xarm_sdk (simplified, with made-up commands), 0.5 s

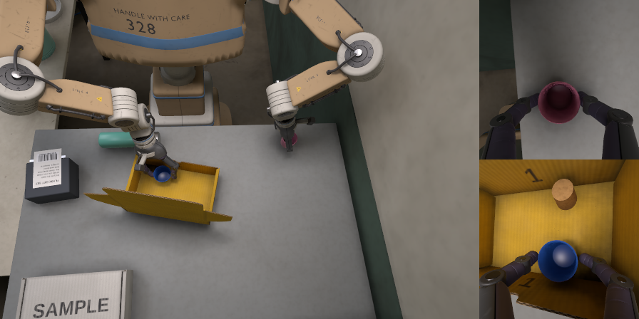R 393 -52 38, 37 18 -91, -22 -94 -28, 59, tips 0 -38 146, 0 37 146. L 284 377 35, 2 32 -95, 100 -6 0, 45, tips 0 31 146, 0 -31 147. Base. Camera 690 76 960, -34 12 -93, 8 99 10
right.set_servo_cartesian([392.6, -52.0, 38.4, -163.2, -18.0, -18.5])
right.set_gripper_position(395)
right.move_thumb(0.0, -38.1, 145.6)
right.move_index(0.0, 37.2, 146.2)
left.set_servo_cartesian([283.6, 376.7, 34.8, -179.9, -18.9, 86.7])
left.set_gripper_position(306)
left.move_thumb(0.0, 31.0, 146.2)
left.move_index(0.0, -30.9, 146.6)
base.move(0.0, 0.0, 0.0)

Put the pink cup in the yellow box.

right.set_servo_cartesian([392.6, -51.9, 38.4, -163.2, -18.1, -18.5])
right.set_gripper_position(396)
right.move_thumb(0.0, -38.3, 145.6)
right.move_index(0.0, 37.4, 146.2)
left.set_servo_cartesian([284.2, 376.8, 72.1, -180.0, -18.9, 86.7])
left.set_gripper_position(200)
left.move_thumb(0.0, 18.0, 143.0)
left.move_index(0.0, -14.0, 141.7)
base.move(0.1, 0.0, 0.0)
